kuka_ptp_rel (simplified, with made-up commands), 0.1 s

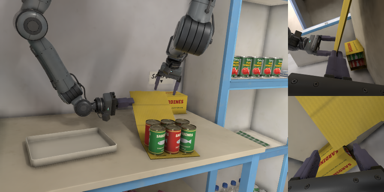R joints -18 -9 -15 104 9 -70 -3, 372 -68 148, 27 22 -94, -9 97 20, 80. L joints -15 21 -39 61 -22 58 50, 238 61 102, 58 -81 8, 43 22 -87, 2. Torso joints 711. Base. Camera -740 -216 361, 95 21 -22, 23 -97 6

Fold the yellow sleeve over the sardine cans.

R: PTP_REL {A1 0.62, A2 0.80, A3 2.24, A4 0.27, A5 -0.95, A6 -0.99, A7 -0.78}
L: GRIP(3.3)
